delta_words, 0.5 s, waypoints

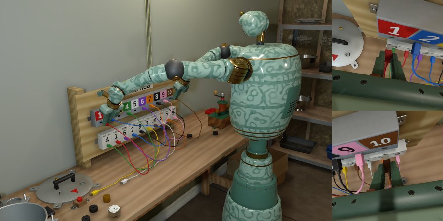R 50 542 1887, -39 86 32, 64 1 77, 14. L -312 544 1458, -39 86 32, 65 1 76, 14. Base. Camera 818, -1 32 95, 100 2 0

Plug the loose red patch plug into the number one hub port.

R right 3 away 3 tipaway 0 close 14 L right 3 away 3 cw 1 close 14 B500503500
